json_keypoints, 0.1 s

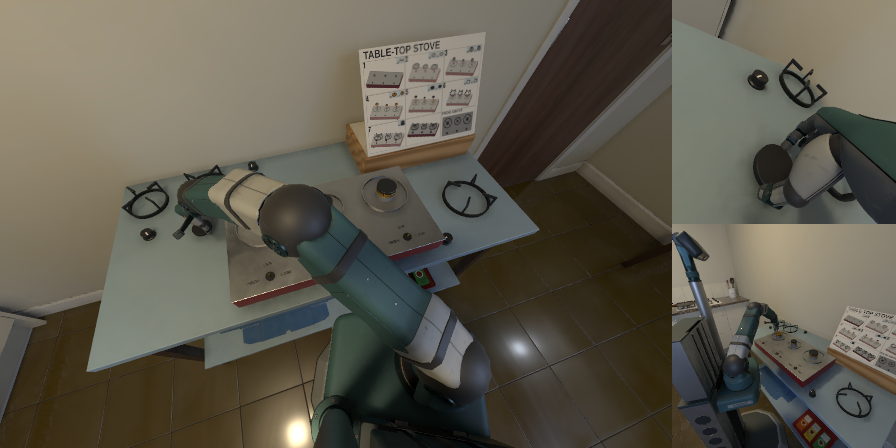R 349 661 22, 0 0 -100, 42 91 1, 34, tips 15 13 124, 16 81 125, 6 44 69. Base. Camera 10 184 657, 54 8 -84, 14 -99 0
{"arm": {"points": [348.5, 660.6, 141.7, 337.6, 636.3, 21.6, 360.3, 685.8, 21.9], "thumb": [15.1, 12.8, 124.5], "index": [15.7, 80.8, 125.3], "middle": [6.5, 43.7, 68.5]}, "base": [0.0, 0.0, 0.000]}

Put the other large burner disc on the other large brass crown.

{"arm": {"points": [340.8, 643.4, 175.5, 333.1, 626.2, 55.3, 349.6, 662.0, 55.6], "thumb": [15.8, 24.7, 123.5], "index": [16.5, 69.0, 124.3], "middle": [6.5, 43.7, 66.5]}, "base": [0.1, 0.0, 0.000]}
